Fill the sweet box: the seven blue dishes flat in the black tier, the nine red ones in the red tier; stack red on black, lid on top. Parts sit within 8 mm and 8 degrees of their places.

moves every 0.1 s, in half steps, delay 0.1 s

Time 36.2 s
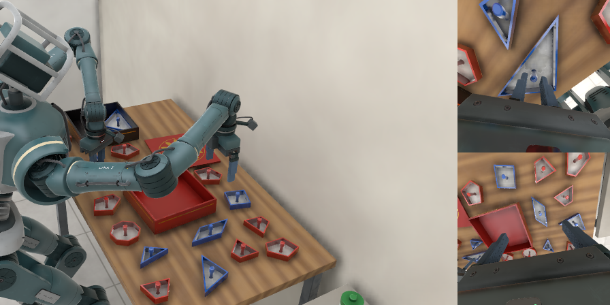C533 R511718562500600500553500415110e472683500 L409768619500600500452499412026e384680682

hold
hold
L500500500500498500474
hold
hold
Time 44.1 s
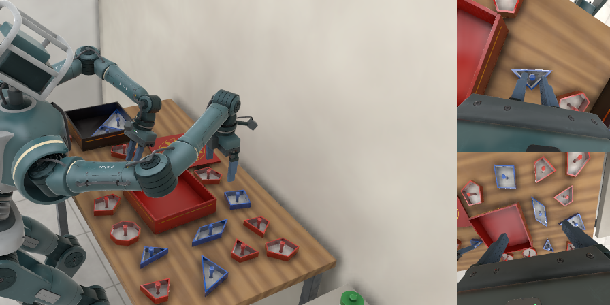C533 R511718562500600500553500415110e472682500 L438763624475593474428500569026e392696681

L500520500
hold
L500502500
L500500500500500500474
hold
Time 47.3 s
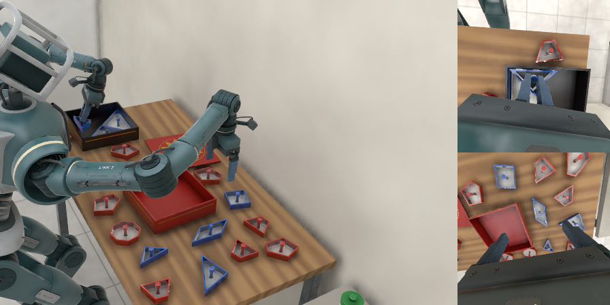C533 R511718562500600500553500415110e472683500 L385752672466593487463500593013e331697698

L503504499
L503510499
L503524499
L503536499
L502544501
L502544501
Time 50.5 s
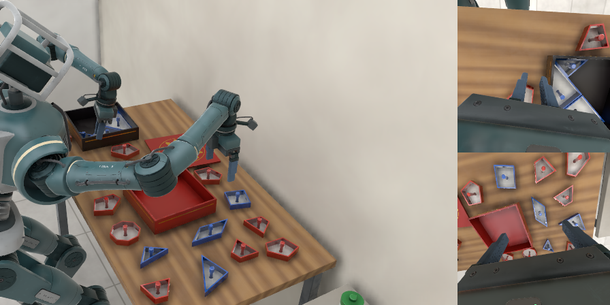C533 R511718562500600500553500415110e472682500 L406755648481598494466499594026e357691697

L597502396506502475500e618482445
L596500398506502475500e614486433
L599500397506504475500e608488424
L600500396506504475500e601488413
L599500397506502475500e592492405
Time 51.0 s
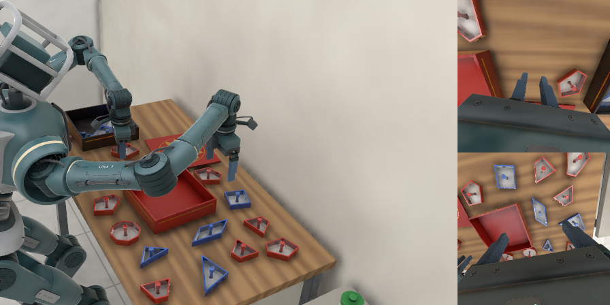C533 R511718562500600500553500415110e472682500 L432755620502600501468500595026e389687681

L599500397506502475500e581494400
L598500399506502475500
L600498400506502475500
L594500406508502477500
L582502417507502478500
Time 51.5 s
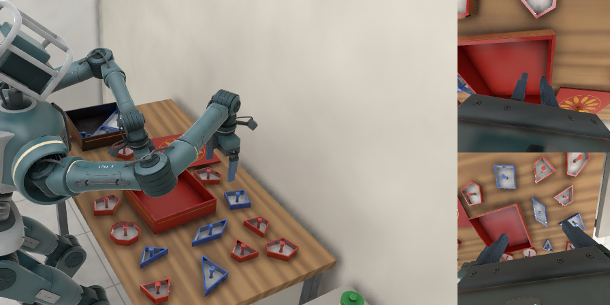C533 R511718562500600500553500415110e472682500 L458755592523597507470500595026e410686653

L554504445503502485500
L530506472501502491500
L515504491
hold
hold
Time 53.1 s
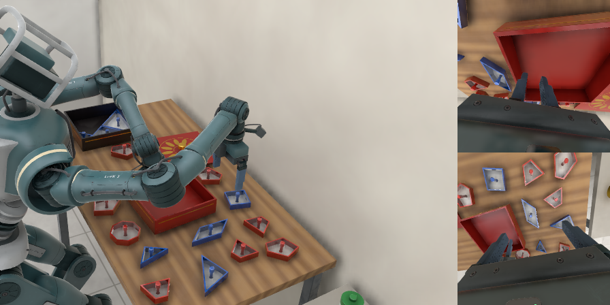C533 R517718551500600500553500415110e478682489 L477756568534594510472500596026e422688627

B499467500
B499466500
B499464500
B499463500
B499463500
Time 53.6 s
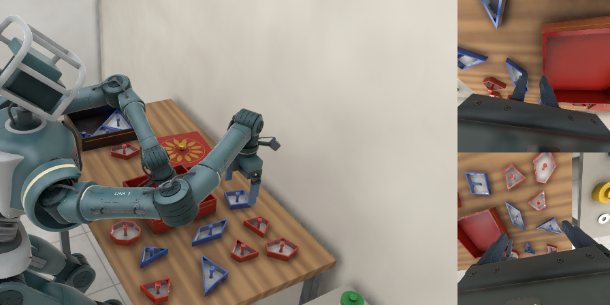C533 R526718535500600500553500415110e487682473 L486756553534594510472500596026e431688611

B499462500
B499462500
B499462501
B499463501
B499464500
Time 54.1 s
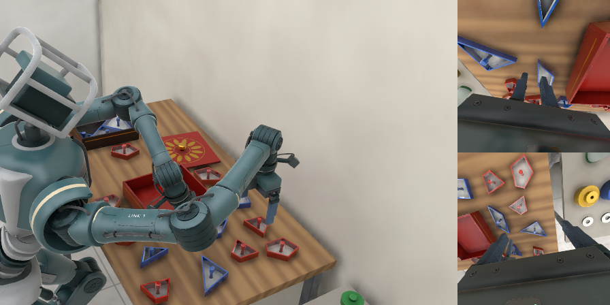C533 R537718517500600500553500415110e497682455 L497756534534594510472500596026e442688593

B499466500
B499468500
B499470500
B499473500
B499476500
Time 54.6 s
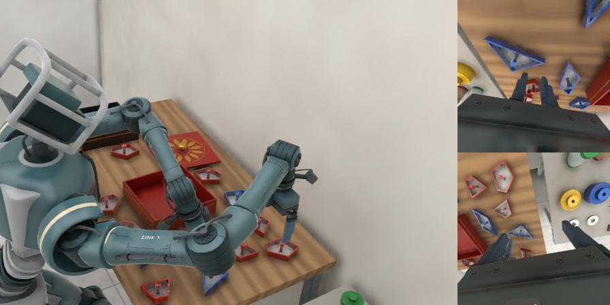C533 R546718501500600500553500415110e507682439 L506756519534594510471500596026e451688577

B499478500
B499481500
B500485500
B500489500
B500493500
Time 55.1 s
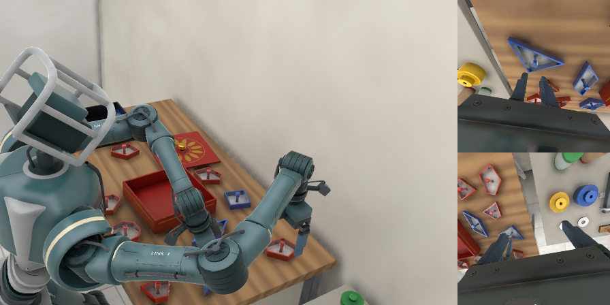C533 R552718491500600500553500415110e512682429 L512756509534594510471500596026e456688567

hold
hold
hold
hold
hold
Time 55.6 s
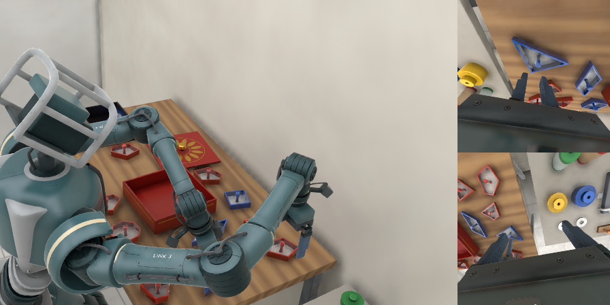C533 R553718490500600500553500415110e513682428 L512756507534594510471500596026e457688566

L499500502
L498504503
L498516506
L497532508
L497546508
L500552504
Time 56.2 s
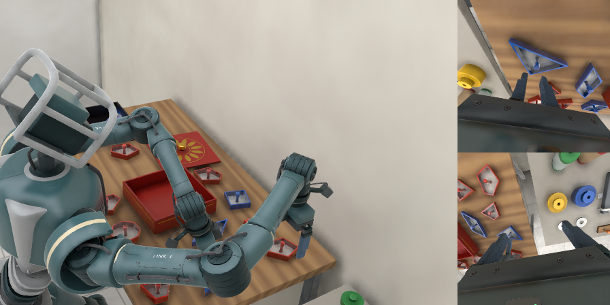C533 R553718490500600500553500415110e513682428 L512760508534594510471500596026e457689567

L500542500
L501524498
L500510500
hold
hold
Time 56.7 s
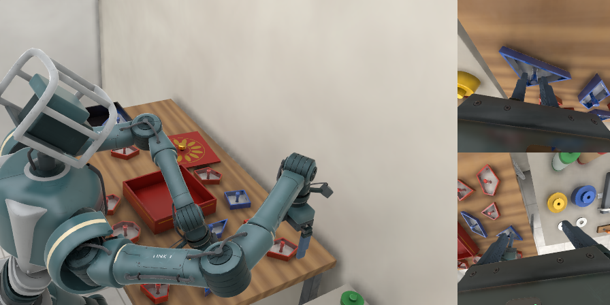C533 R553718490500600500553500415110e513682428 L512769509534594510471500596026e458694566

L500500500500502500474
hold
L500500500500500500500
hold
hold
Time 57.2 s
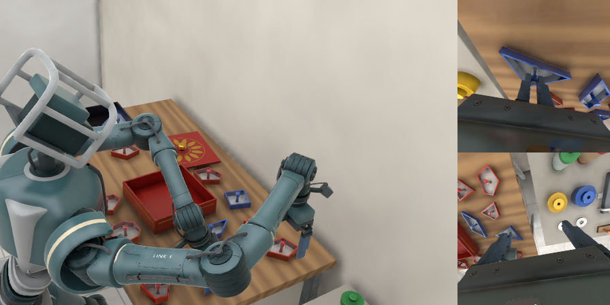C533 R553718490500600500553500415110e513682428 L512769509534593510472500596013e458694566

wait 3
L498486503500498500500
L496466514500496500500
L486436543500486500500
L477412576500474500500
L467416607500464500500
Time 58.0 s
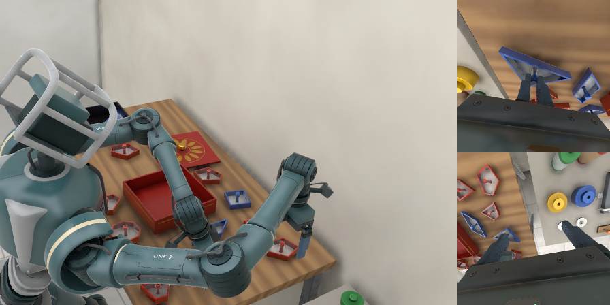C533 R553718490500600500553500415110e513682428 L511761513534593511467500595013e457689570

L458442625500458500500
L455470633501454503500
L453488636501452503500
L452500633502452501500
L448502633500452500500
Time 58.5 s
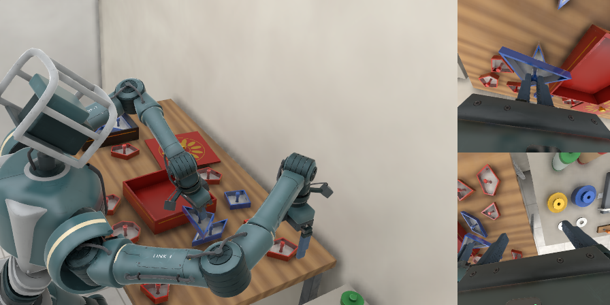C533 R553718490500600500553500415110e513682428 L500748546527594523434500575013e442679593

L446500629500454500500e424492570
L444500628500454500500
L440500626501452503500
L439500625501452503500
L435500623500454500500
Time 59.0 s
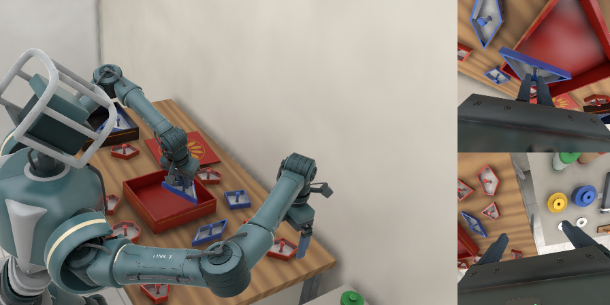C533 R553718490500600500553500415110e513682428 L485748581514594532408500539013e422679612

L430500619500454500500e413508539
L429498614502454501500e416508531
L427498613502454501500e416514527
L424500611500454500500e417520522
L418500609500452500500e415520517
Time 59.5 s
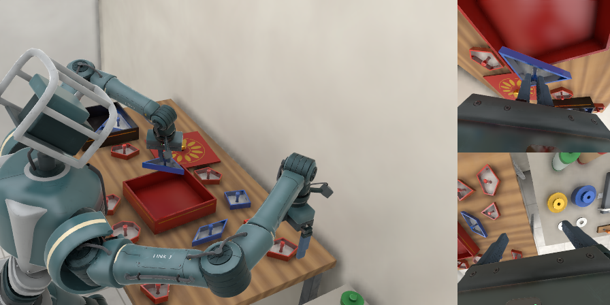C533 R553718490500600500553500415110e513682428 L466748614499594535400500497013e398683623

L416498605500454500500e421524511
L414498604500454500500e425524506
L409500601502454501500e430524502
L406498599502454501500e435524498
L402498596500454500500
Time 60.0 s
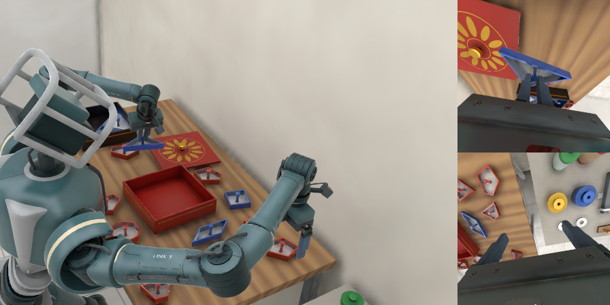C533 R553718490500600500553500415110e513682428 L442748643484594530411500454013e376689625

L401500595500454500500
L400500593500454500500
L398498592502454501500
L395498589502456501500
L394500587500456500500
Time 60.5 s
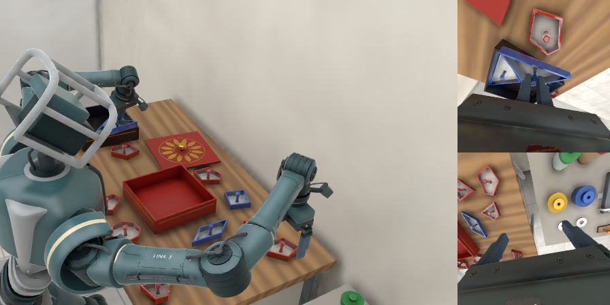C533 R553718490500600500553500415110e513682428 L415748669473594520440500420013e362696624

L392500587500454500500e497496498
L395498585502454501500e516492505
L403496580502458501500e532492509
L414498571502464501500e546492510
L443498549503476499500
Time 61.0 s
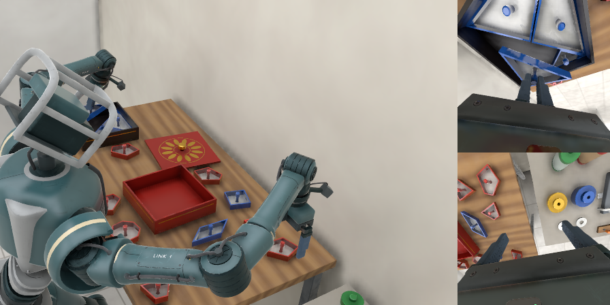C533 R553718490500600500553500415110e513682428 L385748691467594506478499402013e363697624

L470498528502488501500
L491504513502496501500
L501514506
L502520501
L502518501
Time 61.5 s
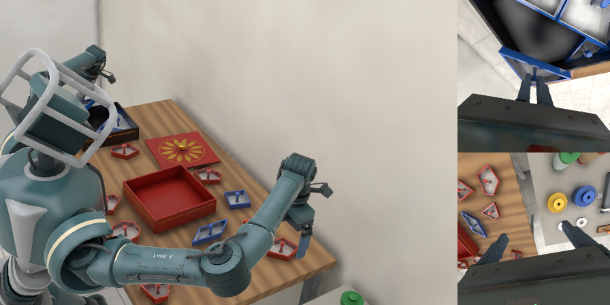C533 R553718490500600500553500415110e513682428 L376750699466594503491500400013e370697626

L503510499
hold
L500500500
hold
hold
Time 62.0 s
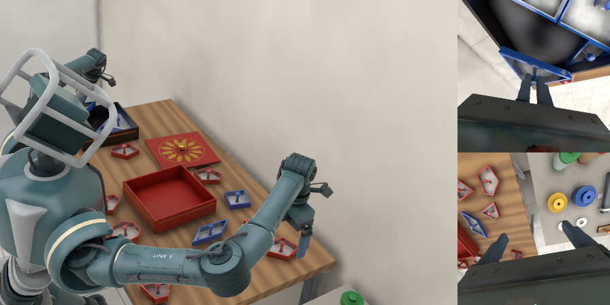C533 R553718490500600500553500415110e513682428 L377752699466594503491500400013e370698626

hold
L496500500
L491504499501500503500
L488508500501498506500
L490518501
L494530501
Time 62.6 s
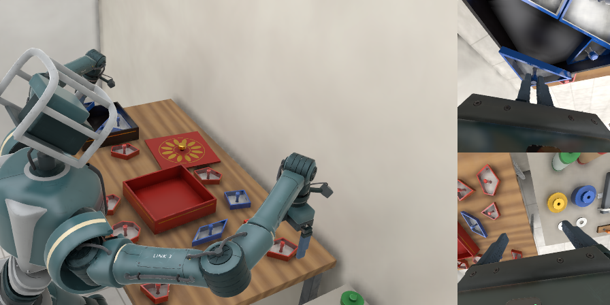C533 R553718490500600500553500415110e513682428 L375753699465593503491500400013e369698626

L497540501
L500542500
L500534500
L500526500
L500514500
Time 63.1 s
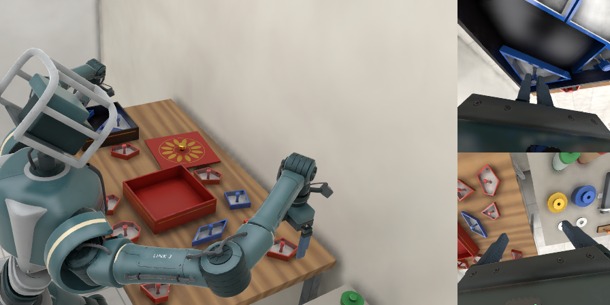C533 R553718490500600500553500415110e513682428 L374763699464593503491500400013e370701626

L502506501
hold
hold
hold
L498498499
L496498500500498500500
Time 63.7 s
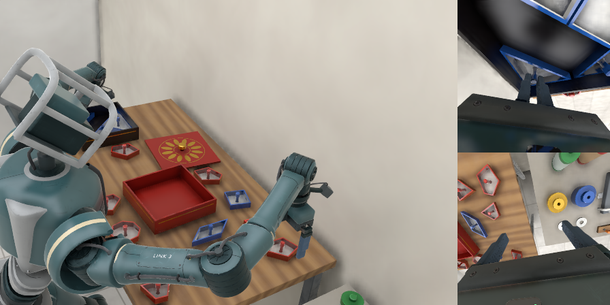C533 R553718490500600500553500415110e513682428 L374765699464593504491500400013e370702627

L491500499500496500500
L489500498500494500500
L491502499
L496504500500498500500
L497504501
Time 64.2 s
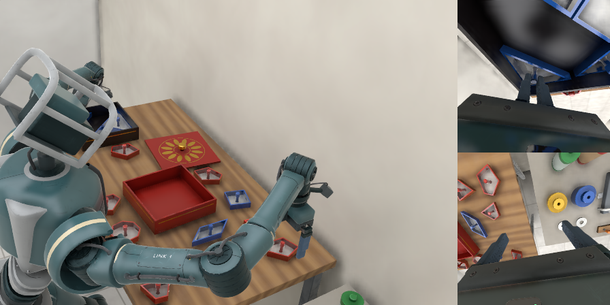C533 R553718490500600500553500415110e513682428 L372765699464593502495500400013e370702626

L500502500
L500502500
L500500500
hold
hold
L500500500500500500513
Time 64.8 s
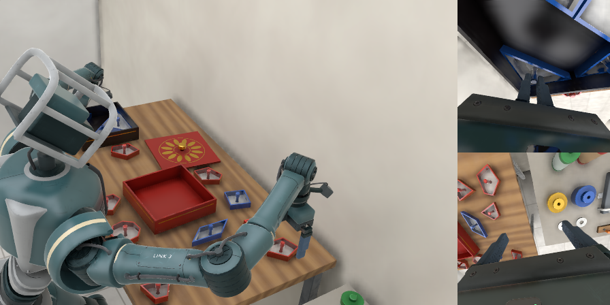C533 R553718490500600500553500415110e513682428 L372766699464593502495500400013e370703626

hold
hold
hold
hold
hold
L500484500
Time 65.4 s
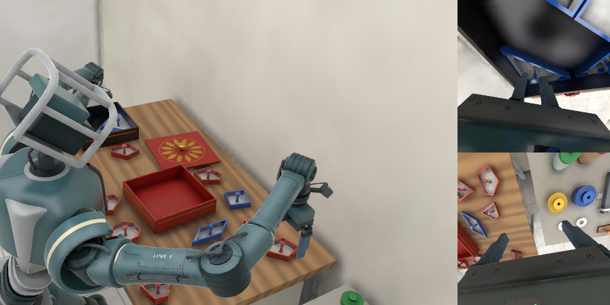C533 R553718490500600500553500415110e513682428 L372766699464593502495500400026e370703626

L501468498
L509454489
L525452476501500498500
L555470452500502496500
L579490429498504492500
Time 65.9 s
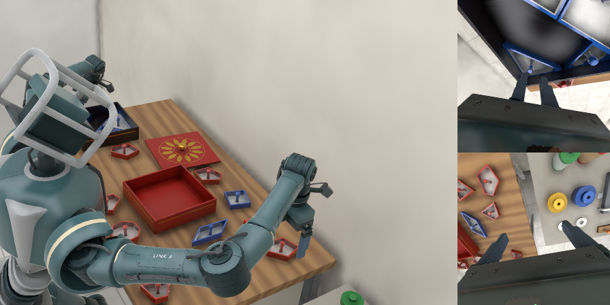C533 R553718490500600500553500415110e513682428 L376757695465594503495501400026e365700625

L596498414499504490500
L600500407499502490500
L601502403498502489500
L600504400496504488500
L597504398496504488500
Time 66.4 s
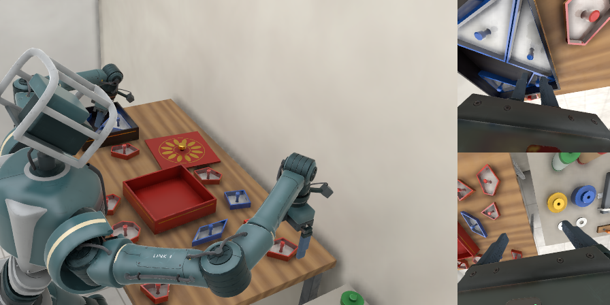C533 R553718490500600500553500415110e513682428 L402756671474597504491502400026e357701623

L595502397498504489500e517484504
L593502393498504489500e525480506
L588502390496504488500e526488507
L580504390496502488500e531490508
L578504386496502488500e540484509
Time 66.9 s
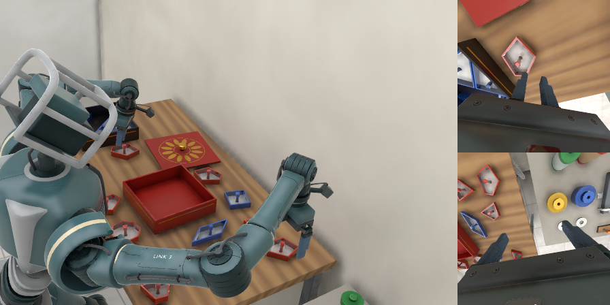C533 R553718490500600500553500415110e513682428 L427756642484599503487501401026e361698624

L573502383495504490500e547482509
L568502380495504490500e552480507
L565502377498504489500e558480506
L560502374498504489500e563480505
L554504371496504488500e571476501
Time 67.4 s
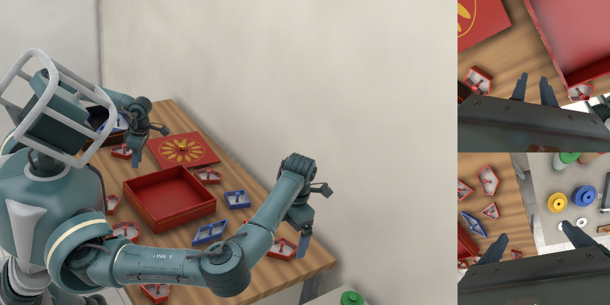C533 R553718490500600500553500415110e513682428 L445756610494600503484502401026e374693626

L549504368495504490500
L546502366495504490500
L544502362496504488500
L539502358496504488500e612474470
L534502358495504490500e618474457
